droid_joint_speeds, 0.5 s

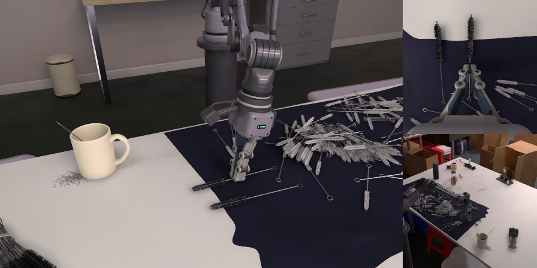R joints 17 60 132 -9 87 72, 561 -208 770, 0 -17 -99, -100 -3 1, 0. Camera 1014 -448 1150, -82 29 -50, 35 94 -3

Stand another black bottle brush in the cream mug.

[0.10, -0.30, -0.21, 0.17, -0.14, 0.22, 1.00]
